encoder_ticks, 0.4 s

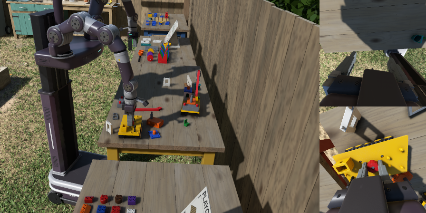R joints 5 59 34 69 0 18 166, 466 -223 866, 0 0 -100, -16 99 0, 32. L joints 66 21 30 101 0 27 -66, 208 515 1070, 0 0 -100, 0 -100 0, 94. Torso joints 877. Base. Camera 953 -1505 1677, -22 86 -46, 96 26 4
2105,2724,2437,2831,2053,2249,3931,32,2794,2291,2393,3201,2047,2356,1303,94,877,0,0,2048

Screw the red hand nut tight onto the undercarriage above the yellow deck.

2106,2725,2434,2830,2057,2258,3930,46,2794,2291,2393,3201,2047,2357,1302,94,877,0,0,2048
